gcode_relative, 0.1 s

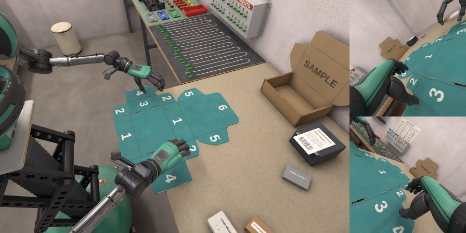R 504 -185 65, 39 24 -89, 76 47 46, 57, tips 15 11 124, 21 83 126, 4 82 125, -12 83 122, -27 82 109. L 511 175 61, 36 -22 -91, -73 54 -42, 85, tips 15 3 125, 21 -97 126, 4 -97 126, -12 -98 122, -28 -98 105. Base. Camera 419 -531 693, 17 62 -76, 95 -30 -4

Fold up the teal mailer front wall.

T1 G91 G1 X-13.9 Y1.4 Z0.3 A0.3 B-0.4 C-3.2 S37.3
T1 M100 (thumb) 0.0 3.6 0.1
T1 M100 (index) 0.0 -4.4 0.0
T1 M100 (middle) 0.0 -4.5 0.1
T1 M100 (ring) 0.0 -4.6 0.0
T1 M100 (little) 0.0 -3.8 0.2
T2 G91 G1 X-1.5 Y-2.8 Z0.1 A1.5 B0.9 C-2.9 S96.0
